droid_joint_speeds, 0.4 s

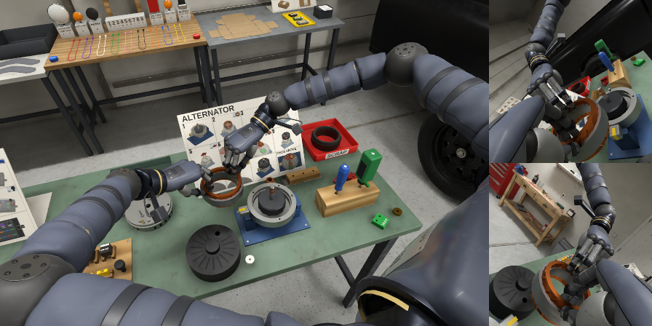R joints 93 23 -116 74 -11 40 90, 565 32 222, -2 37 -93, -4 93 37, 3, tips 14 38 122, 23 55 125, 7 56 126, -10 42 56, -22 41 51. L joints 100 43 -127 82 -5 47 78, 559 139 223, 3 -37 -93, -4 93 -37, 4, tips 13 -40 122, 22 -58 125, 5 -60 125, -10 -43 56, -22 -41 51. Torso joints 837. Base. Camera 103 311 804, 58 -39 -71, -59 -80 -4

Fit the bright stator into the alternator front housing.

[0.19, 0.47, -0.07, 0.42, -0.08, 0.21, -0.08, 1.00, 0.000, 0.000, 0.000, 0.000, 0.000, 0.000, 0.000, 0.000, 0.000, 0.000, 0.000, 0.000, 0.000, 0.000, 0.000, 0.20, -0.01, -0.03, 0.71, -0.01, -0.77, 0.29, 1.00, 0.000, 0.000, 0.000, 0.000, 0.000, 0.000, 0.000, 0.000, 0.000, 0.000, 0.000, 0.000, 0.000, 0.000, 0.000, -0.001, 0.000, 0.000, 0.000]
